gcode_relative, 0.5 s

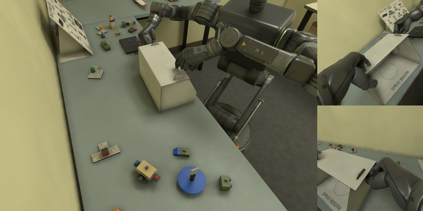R 369 -335 140, 31 58 -75, 94 -28 18, 0, tips 14 38 124, 18 49 125, 6 44 69, -10 41 61, -22 40 55. L 406 -93 175, 1 -30 -95, -67 71 -22, 33, tips 15 -13 124, 15 -80 125, 6 -44 74, -10 -40 66, -21 -39 60. Base. Camera 998 300 714, -49 -45 -74, -68 74 0

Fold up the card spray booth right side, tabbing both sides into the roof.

T1 G91 G1 X0.2 Y-0.5 Z0.5 A0.0 B0.0 C0.0 S0.6
T2 G91 G1 X-0.6 Y0.3 Z-2.8 A0.0 B0.0 C0.0 S32.8
T2 M100 (thumb) 0.0 -2.0 0.1
T2 M100 (index) -0.9 0.6 0.6
